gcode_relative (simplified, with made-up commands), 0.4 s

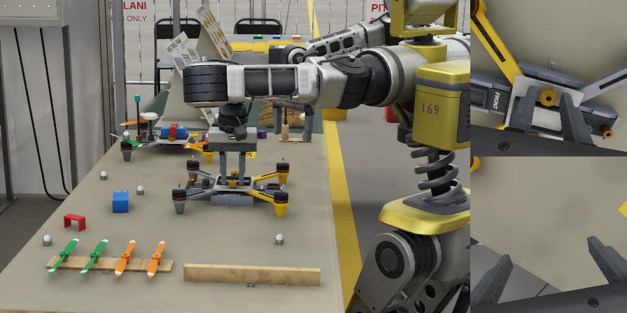R 465 3 95, 1 0 -100, 99 17 1, 96. L 318 309 62, 0 0 -100, 60 80 0, 29. Base. Camera -1071 1308 619, 78 -56 -28, -59 -81 0

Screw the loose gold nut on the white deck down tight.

T2 G91 G1 X-0.2 Y0.3 Z0.5 A0.0 B0.0 C39.6 S29.4
